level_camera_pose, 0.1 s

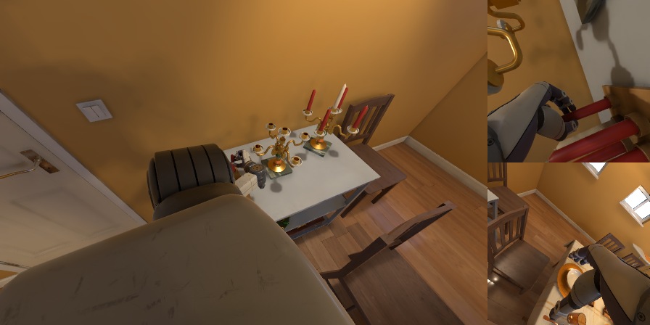R 546 285 -235, 1 100 2, 90 -1 43, 96, tips 15 -12 123, 21 106 124, 4 106 125, -13 107 122, -28 104 102. L -54 705 603, -83 44 35, -39 0 -92, 13, tips 15 -32 124, 24 -61 125, 6 -60 126, -10 -40 64, -21 -39 58. Base. Head 66 50. Camera 1601, 0 77 64, 100 0 0
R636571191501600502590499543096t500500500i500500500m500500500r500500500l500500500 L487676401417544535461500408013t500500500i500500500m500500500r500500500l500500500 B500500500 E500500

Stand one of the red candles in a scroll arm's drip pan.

L487670401417544535461500408000t501491497i499505499m500505498r500500497l501500497
